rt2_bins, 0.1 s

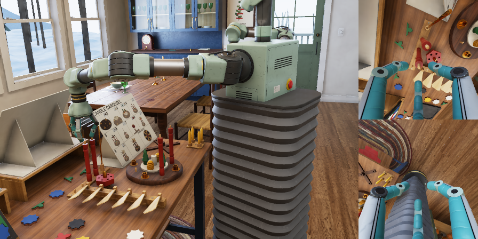R 389 -351 356, 0 0 -100, -90 -43 0, 44, tips 0 -30 146, 26 15 147, -26 15 147. L 536 532 217, 1 0 -100, -28 -96 0, 48, tips 0 32 146, 27 -16 146, -28 -16 146. Base. Camera -618 1187 672, 65 -70 -30, -74 -67 -3

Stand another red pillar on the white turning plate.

0 128 128 128 128 128 128 176 128 128 128 128 128 128 128 128 128 128 128 128 128 128 128 170 128 128 128 128 128 128 128 128 128 128 128 128
